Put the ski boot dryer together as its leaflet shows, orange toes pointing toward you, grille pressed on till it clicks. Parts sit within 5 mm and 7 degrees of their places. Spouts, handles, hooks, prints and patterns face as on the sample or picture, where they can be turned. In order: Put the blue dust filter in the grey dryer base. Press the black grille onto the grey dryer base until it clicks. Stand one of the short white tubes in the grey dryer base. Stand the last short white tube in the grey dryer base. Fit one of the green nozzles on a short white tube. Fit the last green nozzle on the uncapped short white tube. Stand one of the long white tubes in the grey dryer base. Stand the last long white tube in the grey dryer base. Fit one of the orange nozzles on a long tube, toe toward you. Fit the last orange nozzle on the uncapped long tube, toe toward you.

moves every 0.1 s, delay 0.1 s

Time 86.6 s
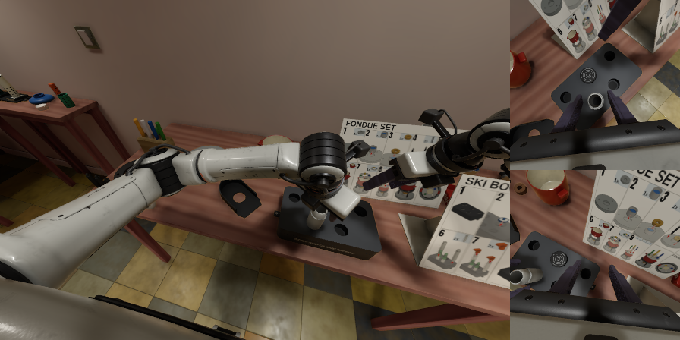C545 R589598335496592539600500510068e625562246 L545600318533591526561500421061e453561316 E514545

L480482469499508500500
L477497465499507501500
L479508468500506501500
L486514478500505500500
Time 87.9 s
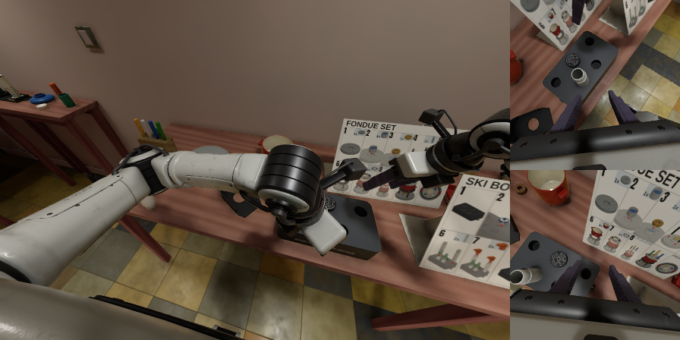C545 R589598335496592539600500510068e625562247 L534598300536591521549500413065e445564315 E514545

L499500501 B500500537
R499500501 B500500546
L499500500 B500500555
B500500563
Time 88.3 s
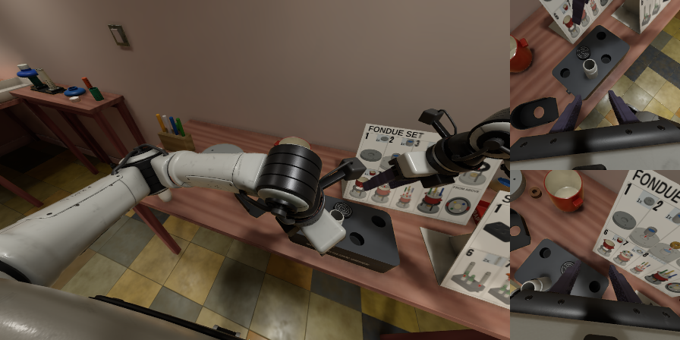C545 R589598335496592539600500510068e624562249 L534598300536591521549500413065e443564315 E514545

R499500500 B500500569
B500500573
R500500500500499500500 B500500576
R500500500 B500500577
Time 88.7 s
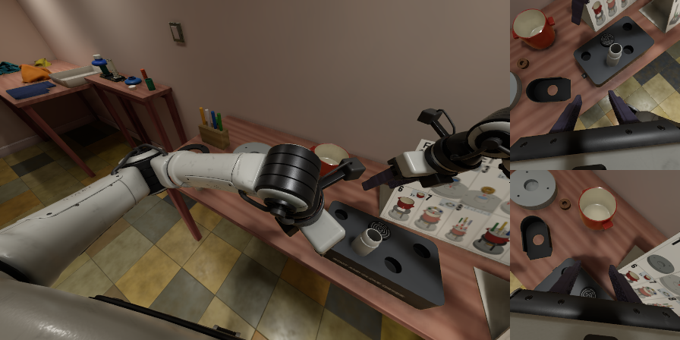C545 R589598335496592539599500510068e624562250 L534598300536591521549500413065e443564314 E514545

B500500577
B500500576
B500500573
B500500568
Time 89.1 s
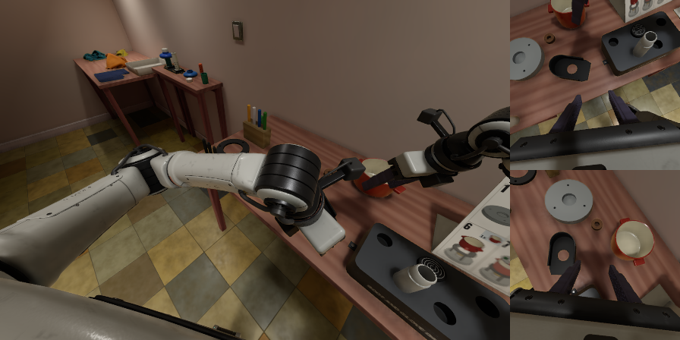C545 R589598335496592539599500511068e624562250 L534598300536591521549500413065e443565314 E514545

B500500561
B500500554
B500500545
R501500499 B500500535
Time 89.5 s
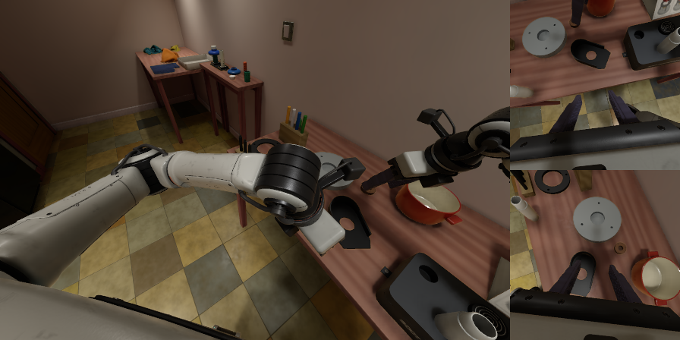C545 R589598335496592539599500511068e625562248 L534598300537591521549500413065e444565315 E514545

B500500525
B500500515
R501500499 L501500500 B502500507
B509500508
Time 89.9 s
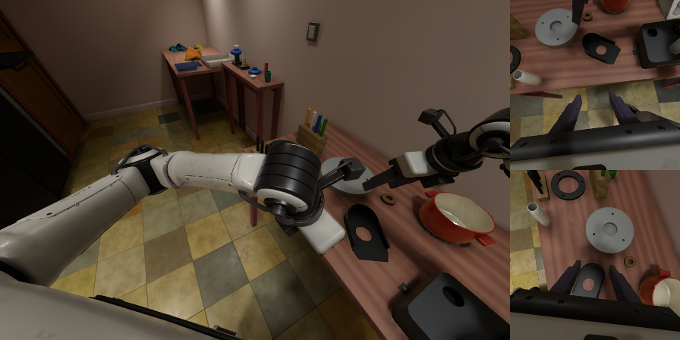C545 R589598335496592539599500511068e625562246 L534598300537591521549500413065e446565316 E514545

B521500518
R499501503 B533501530
B544502540
L499501501 B552502547
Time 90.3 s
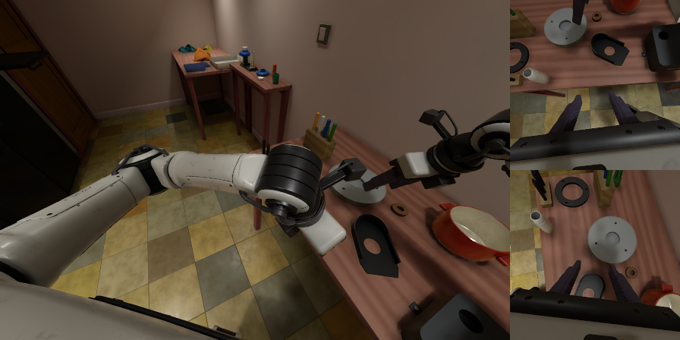C545 R589598335496592539599500511068e625562251 L534598300536591521549500413065e445564318 E514545

B559503553
B562503557
B564503558
R499500500 B562503557
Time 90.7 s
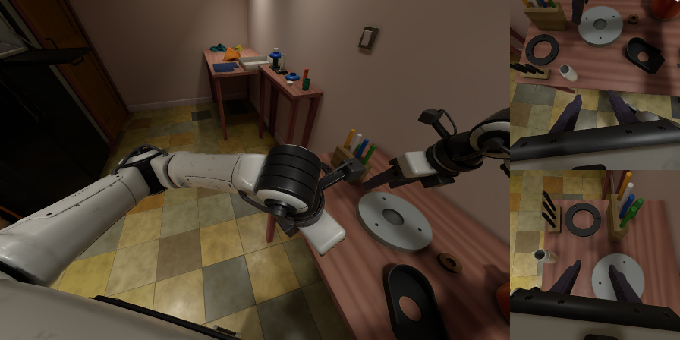C545 R589598335496592539599500511068e625562252 L534599300536591521549500413065e444564318 E514545

B558503553
B552503548
B545502541
B535501532
